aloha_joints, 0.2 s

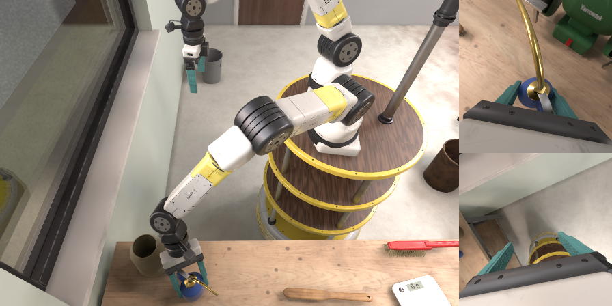R joints -28 31 0 87 -9 66 32, 577 77 350, 0 0 -100, 0 -100 0, 110. L joints 47 58 8 75 -59 52 -58, 478 679 53, -28 41 -87, 83 56 0, 70. Camera 336 904 986, 9 -62 -78, -99 -16 1
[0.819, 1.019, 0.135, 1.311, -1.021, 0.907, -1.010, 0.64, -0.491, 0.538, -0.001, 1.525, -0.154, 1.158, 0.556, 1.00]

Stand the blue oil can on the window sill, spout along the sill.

[0.819, 0.969, 0.144, 1.331, -1.003, 0.931, -1.034, 0.55, -0.491, 0.537, -0.001, 1.526, -0.154, 1.158, 0.556, 1.00]
